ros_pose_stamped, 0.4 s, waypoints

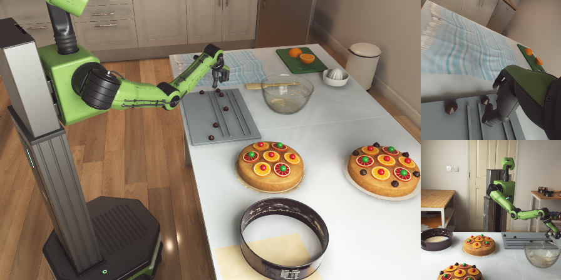R 697 10 41, -6 -3 -100, 90 42 -7, 26, tips 16 18 106, 17 76 108, 7 43 74, -10 40 66. Base. Camera -296 -1197 907, 49 63 -61, 79 -62 0
pose: {position: {x: 0.6974, y: 0.0102, z: 0.0405}, orientation: {x: -0.536, y: -0.843, z: 0.031, w: 0.019}}
gripper: {position: 0.0264}
thumb: {thumb_x: 0.0157, thumb_y: 0.0182, thumb_z: 0.1061}
index: {index_x: 0.0166, index_y: 0.0756, index_z: 0.1075}
middle: {middle_x: 0.0065, middle_y: 0.0435, middle_z: 0.0745}
ring: {ring_x: -0.0098, ring_y: 0.0402, ring_z: 0.0656}
base: {forward: 0.0000, left: 0.0000, turn_left: 0.000}

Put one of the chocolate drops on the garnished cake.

pose: {position: {x: 0.6969, y: 0.0094, z: 0.0211}, orientation: {x: -0.536, y: -0.843, z: 0.030, w: 0.019}}
gripper: {position: 0.0097}
thumb: {thumb_x: 0.0177, thumb_y: 0.0292, thumb_z: 0.1061}
index: {index_x: 0.0177, index_y: 0.0627, index_z: 0.1075}
middle: {middle_x: 0.0065, middle_y: 0.0435, middle_z: 0.0737}
ring: {ring_x: -0.0098, ring_y: 0.0402, ring_z: 0.0657}
